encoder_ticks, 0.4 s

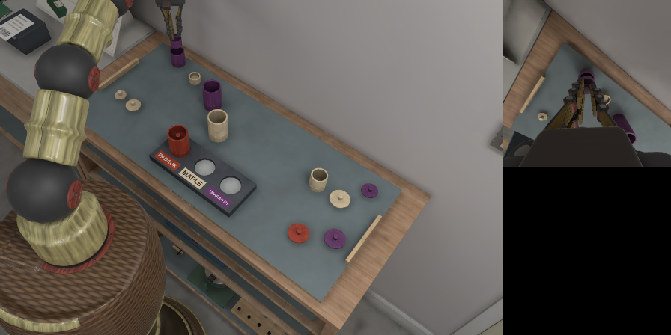R joints -6 60 14 42 0 64 -12, 845 87 158, 0 0 -100, 31 -95 0, 11. Torso joints 420. Base. Camera -311 -482 1232, 55 13 -83, 28 -96 3
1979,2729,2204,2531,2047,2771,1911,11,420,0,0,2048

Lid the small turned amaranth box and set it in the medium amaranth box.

1981,2745,2206,2524,2053,2759,1907,0,420,0,0,2048
